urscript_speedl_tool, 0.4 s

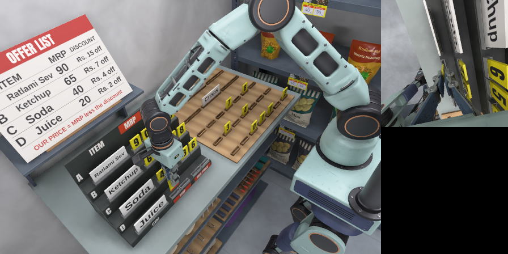R -129 731 502, 1 100 0, -76 1 65, 4. Base. Camera 847, -7 70 71, 100 10 0

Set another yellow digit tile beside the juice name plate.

speedl(in_tool([0.005, -0.002, 0.002, 0.00, 0.00, 0.00]), a=5)
rq_move(255)
set_base([0.000, 0.000, 0.000])
